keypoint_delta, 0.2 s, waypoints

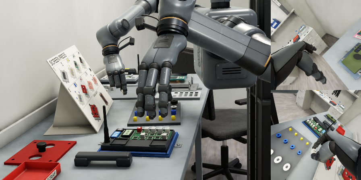R -70 343 1487, 12 99 8, 5 8 -100, 5, tips 17 30 124, 25 60 125, 6 44 70, -13 40 62. L 31 212 783, 1 100 -2, 41 2 91, 96, tips 17 13 122, 29 -106 123, 6 -107 125, -18 -107 121. Base. Camera 460, -1 23 97, 100 6 0

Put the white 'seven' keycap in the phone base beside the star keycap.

R529501385512499492503499503t501504499i500497499m500500501r500500500 L500500500501500499498500501t500500500 B500500500
